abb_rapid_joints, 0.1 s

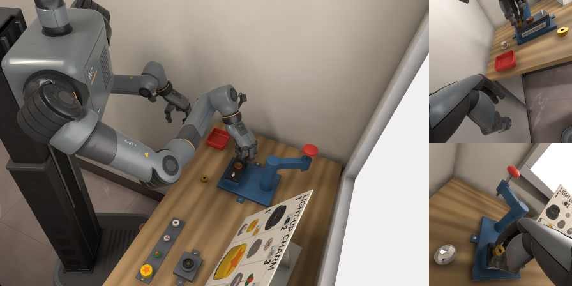R joints 46 6 -63 78 11 -108 115, 555 33 78, 0 0 -100, 64 -77 0, 21, tips 17 27 124, 25 64 125, 6 65 125, -13 40 66. L joints -42 12 -20 141 -7 -67 15, 314 237 44, -10 -1 -99, -99 -5 10, 40, tips 17 -18 123, 26 -75 124, 6 -75 125, -13 -40 67. Torso joints 727. Base. Camera 386 -759 932, 6 70 -71, 100 -2 6
T_ROB_R: MoveAbsJ [46.3,6.0,-63.5,77.6,10.8,-108.4,115.1], vmax, fine, tool0;
T_ROB_R: g_MoveTo 21.0;
T_ROB_R: Set_thumb [16.9,27.0,123.5];
T_ROB_R: Set_index [25.1,64.4,124.8];
T_ROB_R: Set_middle [5.6,64.6,124.8];
T_ROB_R: Set_ring [-13.1,40.4,66.4];
T_ROB_L: MoveAbsJ [-42.4,12.4,-19.7,140.8,-7.4,-67.4,15.4], vmax, fine, tool0;
T_ROB_L: g_MoveTo 40.4;
T_ROB_L: Set_thumb [16.6,-18.2,123.4];
T_ROB_L: Set_index [26.1,-75.3,124.3];
T_ROB_L: Set_middle [5.6,-75.0,124.7];
T_ROB_L: Set_ring [-13.1,-40.2,66.7];
Set_torso [727.4];
Set_base [0.0,0.0,0.0];

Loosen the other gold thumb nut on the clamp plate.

T_ROB_R: MoveAbsJ [45.0,16.5,-67.9,90.1,10.9,-96.0,98.9], vmax, fine, tool0;
T_ROB_R: g_MoveTo 3.3;
T_ROB_R: Set_thumb [18.4,46.2,117.5];
T_ROB_R: Set_index [24.6,56.4,122.2];
T_ROB_R: Set_middle [5.6,55.1,120.8];
T_ROB_R: Set_ring [-13.1,40.4,63.9];
T_ROB_L: MoveAbsJ [-42.5,12.3,-19.8,140.8,-7.6,-67.4,15.4], vmax, fine, tool0;
T_ROB_L: g_MoveTo 40.7;
T_ROB_L: Set_thumb [16.7,-18.1,123.4];
T_ROB_L: Set_index [25.9,-75.0,124.3];
T_ROB_L: Set_ring [-13.2,-40.4,65.9];
